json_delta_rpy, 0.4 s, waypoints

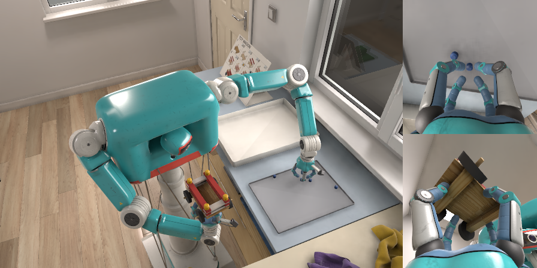R 384 0 363, 0 0 100, -100 0 0, 93, tips 0 -53 123, 39 0 123, 0 53 123, -41 0 124. L 291 541 38, 1 1 -100, 75 -66 0, 27, tips 0 20 122, 20 0 122, 0 -20 122, -21 0 121. Base. Camera 919 -254 1203, -66 31 -68, 48 88 -6

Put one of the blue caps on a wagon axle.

{"right": {"position": {"x": 0.1, "y": 0.1, "z": 0.4}, "grip": 0.62, "thumb": {"thumb_x": 0.0, "thumb_y": 42.0, "thumb_z": -10.1}, "index": {"index_x": -49.0, "index_y": 3.0, "index_z": -30.0}, "middle": {"middle_x": 0.0, "middle_y": -55.0, "middle_z": -20.0}, "ring": {"ring_x": 49.0, "ring_y": 3.0, "ring_z": -30.0}}, "left": {"position": {"x": 0.1, "y": 0.2, "z": -19.1}, "grip": 0.09, "thumb": {"thumb_x": 0.0, "thumb_y": -9.1, "thumb_z": -2.1}, "index": {"index_x": -12.5, "index_y": 0.0, "index_z": -3.8}, "middle": {"middle_x": 0.0, "middle_y": 12.6, "middle_z": -3.8}, "ring": {"ring_x": 12.1, "ring_y": 0.0, "ring_z": -3.6}}, "base": {"forward": -0.1, "left": 0.1, "turn_left": 0.0}}
